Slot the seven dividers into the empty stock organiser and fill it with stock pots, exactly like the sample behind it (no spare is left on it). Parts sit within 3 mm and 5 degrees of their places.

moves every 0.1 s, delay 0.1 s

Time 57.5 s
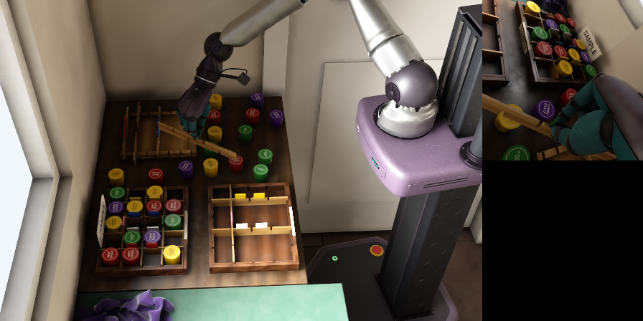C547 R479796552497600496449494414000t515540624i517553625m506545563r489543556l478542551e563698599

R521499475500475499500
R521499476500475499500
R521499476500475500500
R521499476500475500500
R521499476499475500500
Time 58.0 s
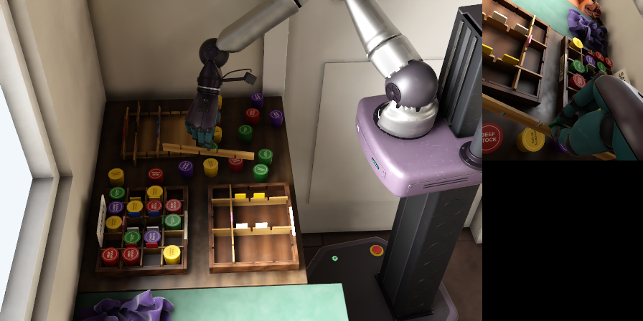C547 R487796542498600495483495402000t515540624i517553625m506545563r489543556l478542551e560701598

R521500476499475499500
R521500476500475499500
R521499475500475500500
R521499475500475500500
R521499476500475500500
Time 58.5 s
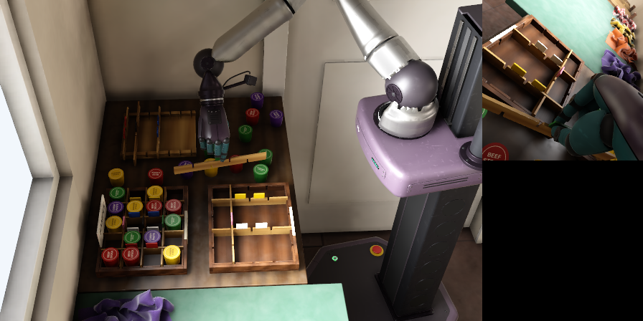C547 R496796532501600494520494402000t515540624i517553625m506545563r489543556l478542551e555703595

R521499476500475500500t505523490
R521500476500475500500
R521500475500475499500
R520500476500474499500
R520499476500474499500
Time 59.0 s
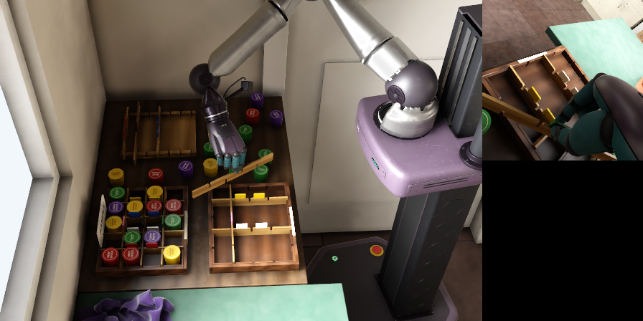C547 R505796520503600495557494418000t515540624i517553625m506545563r489543556l478542551e547704590

R520499476500475500500
R521499476500475500500
R521499476500475500500
R521499476500475500500
R521499475500475500500
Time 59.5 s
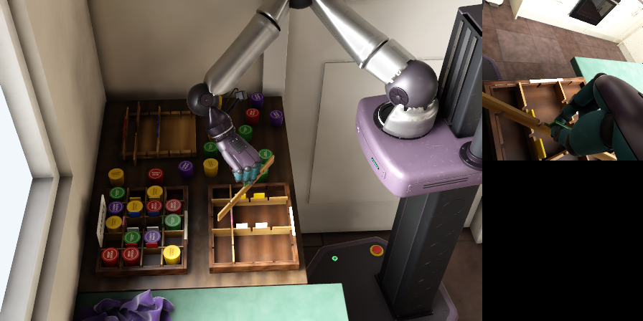C547 R512796511505600496581494441000t515540624i517553625m506545563r489543556l478542551e540704582

R521500476500475499500
R521500476500475499500
R521500476500475500500
R521499476500475500500
R519500477500476500500
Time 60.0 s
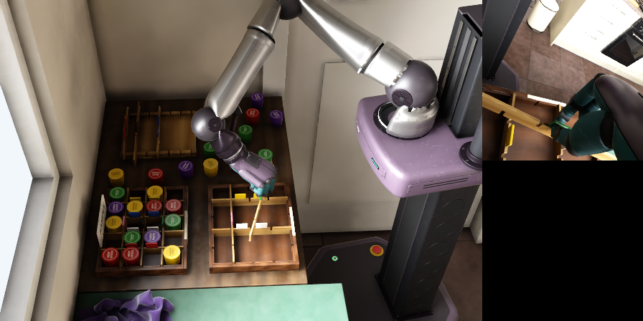C547 R521796501506600498596494474000t515540624i517553625m506545563r489543556l478542551e532705571

R516505481501481500500
R512511487501486500500
R508514493500492500500
R504515497
R502510499
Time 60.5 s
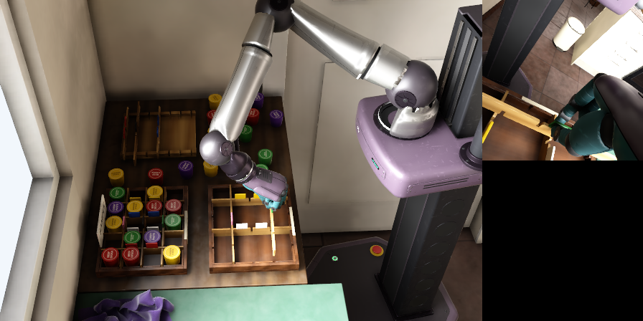C547 R525801496506600500600494494000t515540624i517553625m506545563r489543556l478542551e527707563

R501505500
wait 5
R501500501
hold
hold
R499500504501499498500
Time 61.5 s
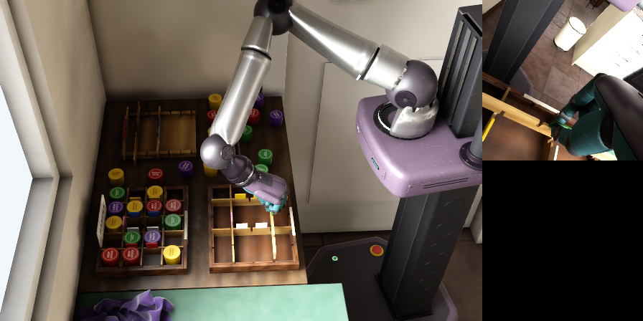C547 R525802496506600500600494494000t515540624i517553625m506545563r489543556l478542551e526708563

R498501506501498496500
R498502505
R499503503501499498500
R500504501
R500506500501500500500
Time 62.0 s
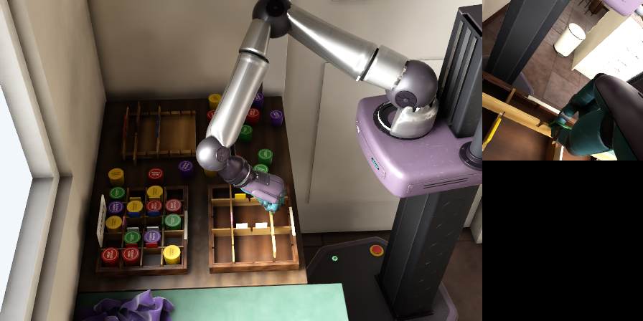C547 R525803497510599501599490495000t515540624i517553625m506545563r489543556l478542551e525710562

R501508500
R501509501
R501509501
R501508501
R501505500
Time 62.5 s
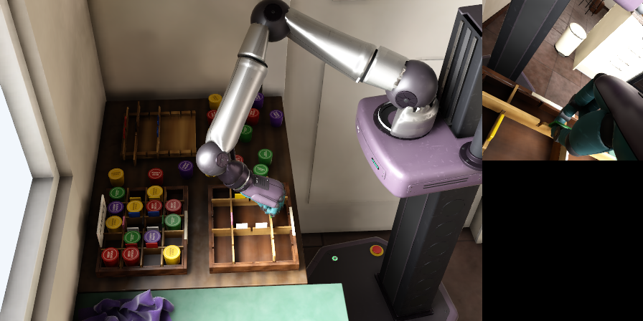C547 R525807497510599502599490495000t515540624i517553625m506545563r489543556l478542551e524712561

R501503499
R501503499
R501503500
hold
hold
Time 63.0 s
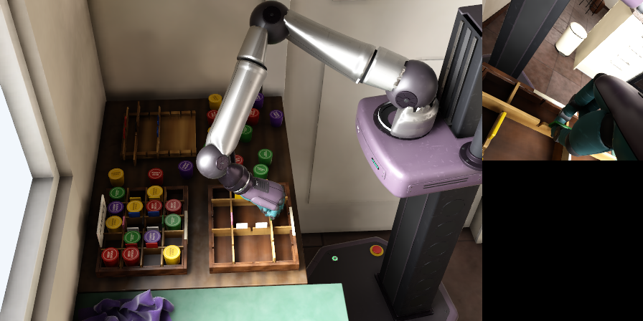C547 R525808497510599502599490495000t515540624i517553625m506545563r489543556l478542551e524713561

hold
R501501500
hold
R501503500499500500500
R501505500
R501506501498500500500
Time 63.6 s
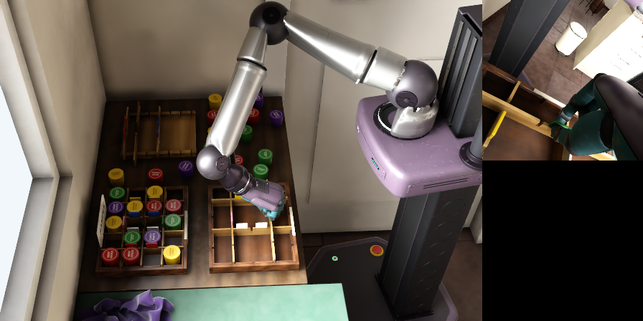C547 R525809497510599501599490495000t515540624i517553625m506545563r489543556l478542551e524714561

R501507502497500500500
R501506502e501509508
R501504502e500508505
R501502501t506523490e500505503
Re500502501
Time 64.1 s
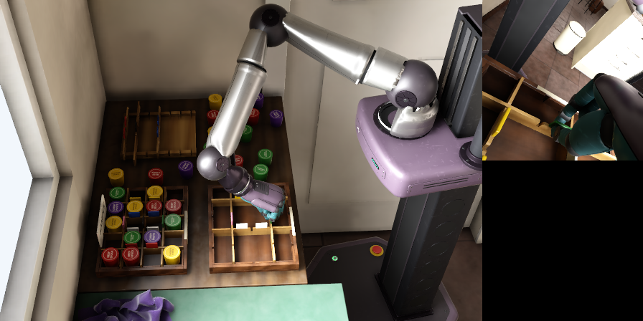C547 R525811497510599498599490496000t515540624i517553625m506545563r489543556l478542551e524716563

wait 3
Rt503512496i502489496
Rt499500500i500499500
Rt500498500i500502500
Rt500496500i499504500
Rt501494500i499506500m500500502r500499502l500499501
Rt501493500i499507500m500498506r501496504l501498505
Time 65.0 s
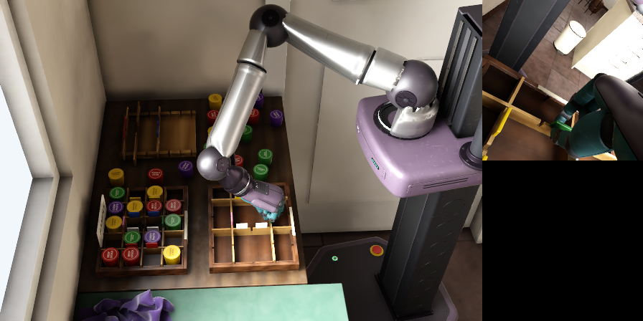C547 R525812497510599499599490495000t515536624i516557625m506545563r490543556l478542551e524717563

Rt500496500i499504500m500499504r500499505l500499504
Rm500499507r500499503l501498504
R500496500m500500505r500501505l500499504
R500488500m500500505l501499504
R500480501500501500500
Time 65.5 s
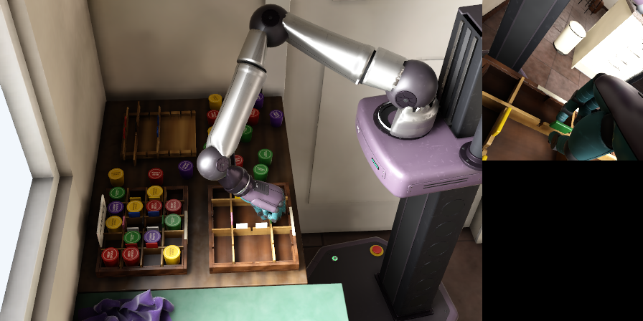C547 R525810497510599499599490495006t515532624i515561625m507544573r490541564l479539558e524716563

R499473502500502500500m500500502r500500502
R495475506500506500500l500500501
R488483510500511500500r500499501
R482492515500517500500r500499501
R478498518500521500500
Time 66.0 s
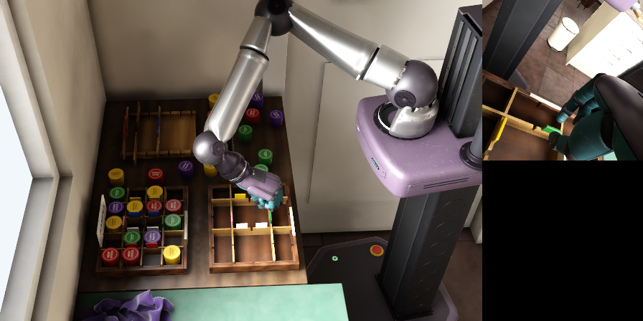C547 R521802500510599497598490484005t515532624i515561625m507544574r490541565l478539559e528711567

R475500521500523501500
R474500521500524501500
R474500521500524501500
R474500521500524500500
R474500521500524500500
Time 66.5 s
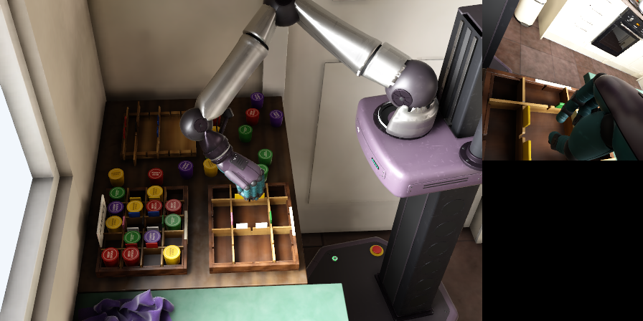C547 R510802508508600495587490452005t515532624i515561625m507544574r490540566l479539559e533711576

R474500521500525500500
R474499521501525501500
R474499521501524501500
R474499521501524501500
R474500521500524501500e512505516
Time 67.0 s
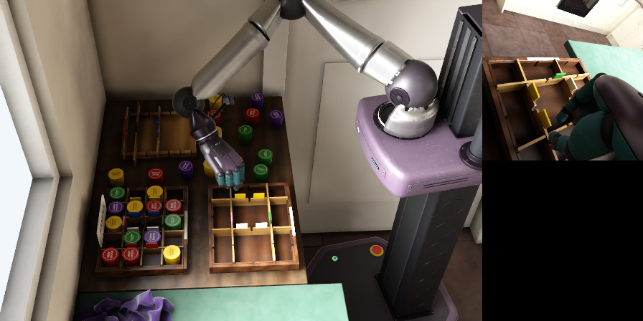C547 R498802517505600493565491424005t515532624i515561625m507544574r490540566l479539559e538711583

R474500521500525500500
R474500521500525500500
R473499521501524501500
R474499521501524501500
R474499520501524501500
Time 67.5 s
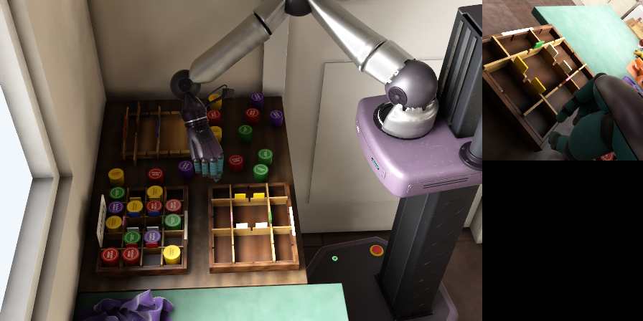C547 R486802527502600492531492405005t515532624i515561625m507544574r490540566l479539559e543712589

R474499520500525500500
R474500520500524500500
R474500521500524500500
R474500521501524501500
R474499520501525501500
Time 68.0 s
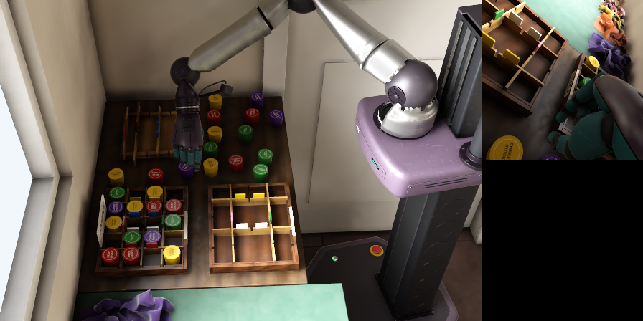C547 R475803535501600492499492400005t515532624i515561625m507544574r490540566l479539559e546712591

R474499520501525501500
R474499520501525500500
R474499520501524500500
R474499520501524500500
R474499520500524500500
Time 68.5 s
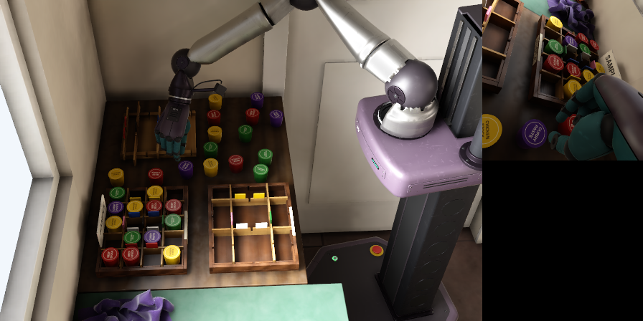C547 R464803544498600494464494407005t515532624i515561625m507544574r490540566l479539559e547710592

R474499520500525501500
R474499520501525501500
R474499520501524500500
R474499520501524500500
R473499520500524500500
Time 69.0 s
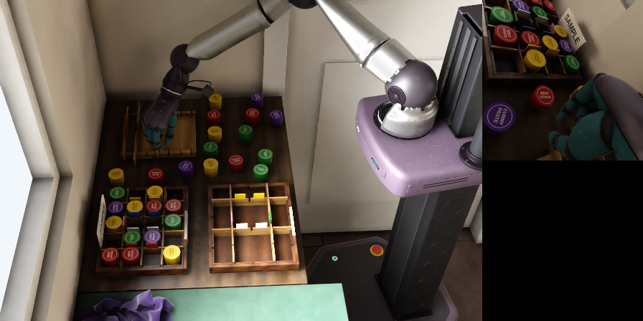C547 R452803553497600495434494425005t515532624i515561625m507544574r490540566l479539559e545708590

R474499520501525500500
R474499519501525500500
R474498519501524501500
R473498520501524501500
R473498520500524500500
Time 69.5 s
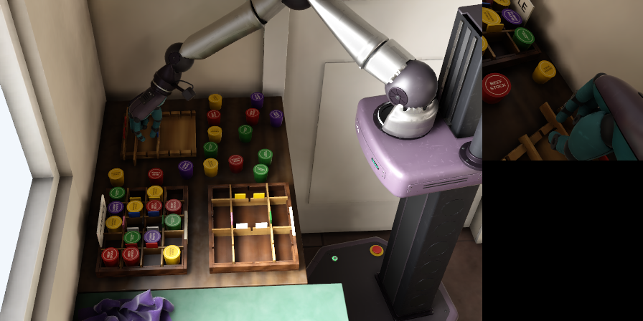C547 R441803562496600497412495454005t515532624i515561625m507544574r490540566l479539559e540705583

R473499519500525500500
R474499519501525500500
R474499520501525500500
R475500519501523500500
R478505517501520500500
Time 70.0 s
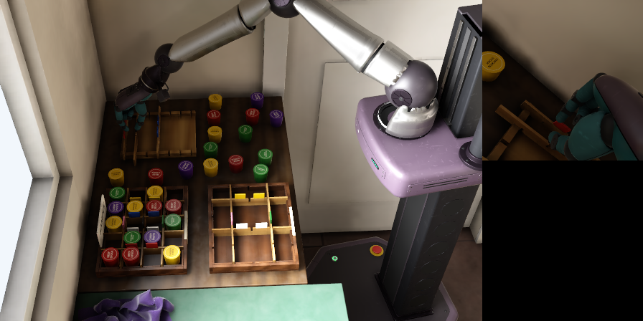C547 R429803570496600498401496488005t515532624i515561625m507544574r490540566l479539559e532704571

R483509512501515500500
R490512507501509501500
R496511503
hold
R501502500500501500500
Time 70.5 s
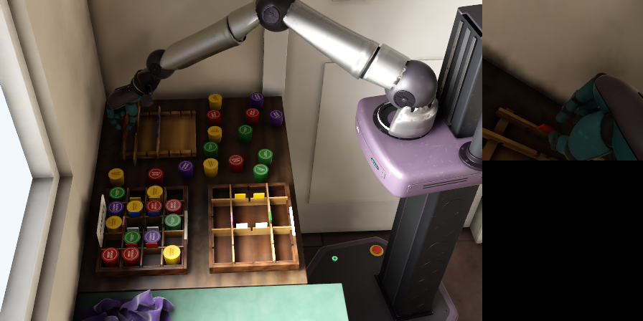C547 R425807574496600500400496501005t515532624i515561625m507544574r490540566l479539559e528708565

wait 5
R501499499
hold
hold
R501499498
R501500496500499501500
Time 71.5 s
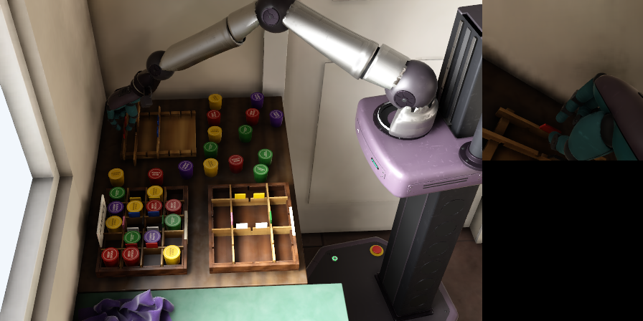C547 R425808574496600499400496502005t515532624i515561625m507544574r490540566l479539559e527708565

R501502496
R501505498
R501508499
R501509500
R501508500
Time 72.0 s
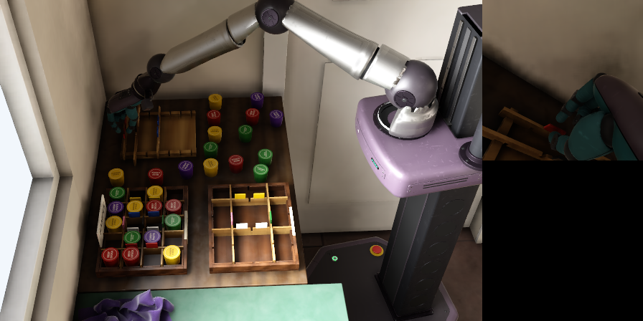C547 R425810573496600499400496501005t515532624i515561625m507544574r490540566l479539559e527710565

R501506500
hold
hold
R501500499
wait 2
Rt500504500i501495500
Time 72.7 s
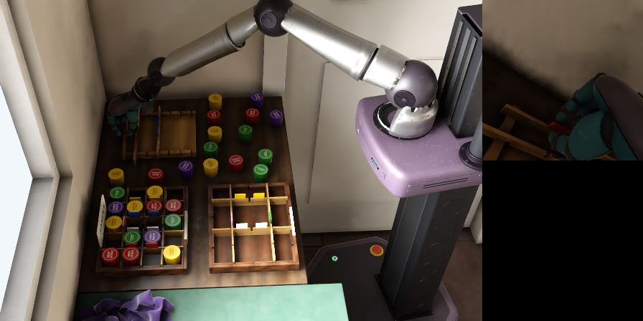C547 R425812573495600499400495501005t515532624i515561626m507544574r490540566l479539559e527711565

hold
Rt500504500i501495500
Rt500504500i501495500
Ri500495500
Rt500504500i500495499
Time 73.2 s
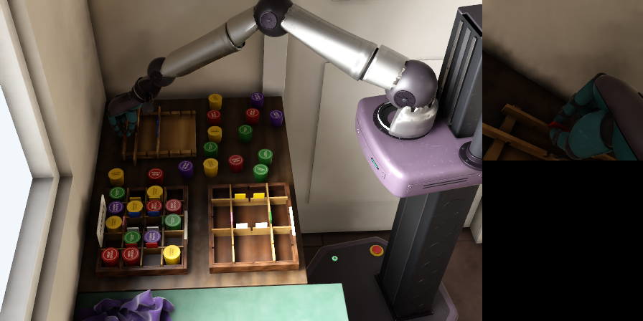C547 R425812573495600499400495501000t515537624i517555626m507544574r490540566l479539559e527711565

Rt500501500i500498499
Rt501509497i502490496m500500499r500500499l500500499
Rt502518492i504482492m500500497r500500497l501500497
Rt503523490i505477489
R501497500m500500497r500500497
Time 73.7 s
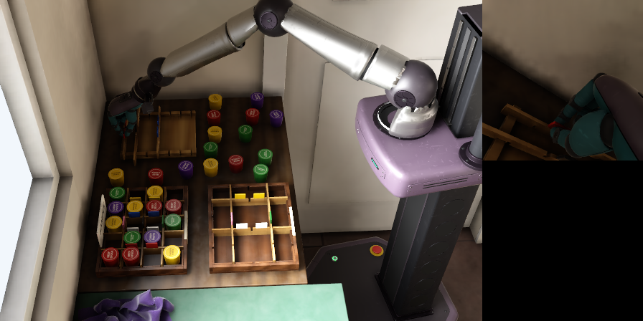C547 R425812573495600499400495501000t515539624i516552625m507544571r490540563l479539557e527711565

R501495500m500500497r500500497l501501497
R501490500i504477489m500500497
R502484499m500500497r500500497
R502475499t502522490m500500497r500500497l500500498
R501464499
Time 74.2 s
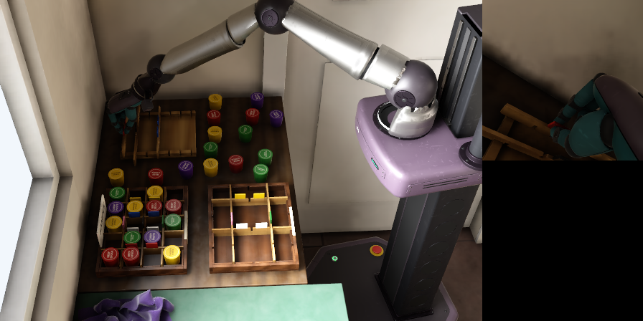C547 R425807573495600499400495501000t515539624i518552625m507544567r490540559l479540553e528708565

R504461496501499500500m500500497r500501497l500500498
R510467491500496500500
R520478481500491500500
R531488471500486500500t504521491m500501498r499501499l500501499
R540495462500482500500
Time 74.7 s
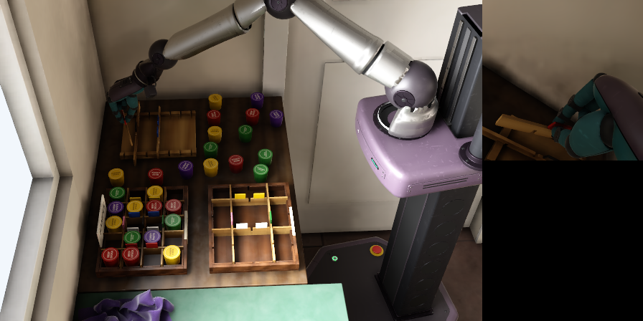C547 R431796566495600499401495490000t514540623i518552625m507544564r490541557l479541552e533697566

R547498455500479500500
R550499452500477501500r500502499l500501499
R551499450500476501500
R552499450500476501500
R552499450500477500500
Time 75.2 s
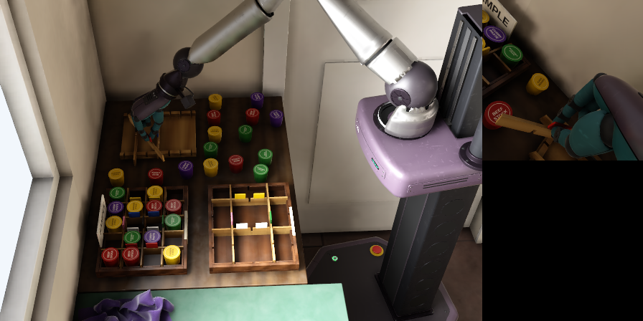C547 R450796548494600499408494462000t515540623i518552625m507545563r490543556l478542550e544689575

R552499450500477500500
R552500450499476500500
R552500451499476500500
R551500451499476500500
R551499451500476500500
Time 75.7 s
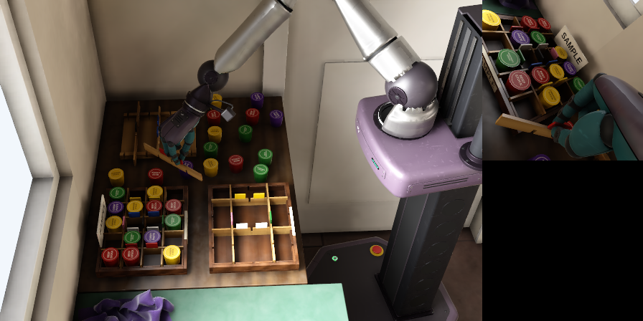C547 R473796525495600497428494430000t515540623i518552625m507545563r490543556l478542550e550688581

R552500450500477500500
R552500450499477500500t505521491i503477489
R552500450499476500500
R551499451499476500500
R552499451499476500500
